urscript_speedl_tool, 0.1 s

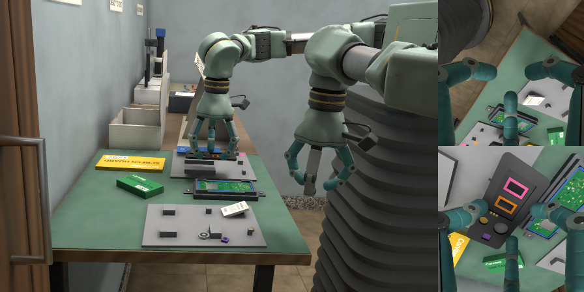R 3 298 914, -1 100 0, 7 0 -100, 55, tips 0 -39 147, 28 18 146, -29 18 146. L 189 270 648, 0 100 0, -40 0 -92, 36, tips 0 26 133, 22 -13 133, -22 -13 133. Base. Camera 1235, 2 29 96, 100 -7 0

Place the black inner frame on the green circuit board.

speedl(in_tool([0.038, 0.142, 0.000, 0.00, 0.00, 0.00]), a=5) # right
rq_move(182) # right
set_thumb([0.000, 0.000, 0.000]) # right
set_index([0.000, 0.000, 0.000]) # right
set_middle([0.000, 0.000, 0.000]) # right
speedl(in_tool([0.000, 0.000, 0.000, 0.00, 0.00, 0.00]), a=5) # left
rq_move(191) # left
set_thumb([0.000, 0.000, 0.000]) # left
set_index([0.000, 0.000, 0.000]) # left
set_middle([0.000, 0.000, 0.000]) # left
set_base([0.000, 0.000, 0.00])
